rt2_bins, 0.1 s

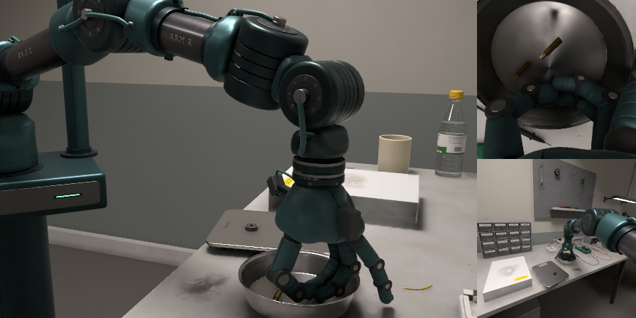R 721 355 769, 0 0 -100, -3 100 0, 0, tips 0 -7 128, 35 90 140, 12 4 130, -12 4 130, -35 86 141. Camera 1168 49 1064, -89 41 -22, 42 91 1

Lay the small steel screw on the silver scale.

0 128 128 133 128 128 128 255 128 128 128 128 129 127 128 128 128 128 128 128 128 127 129
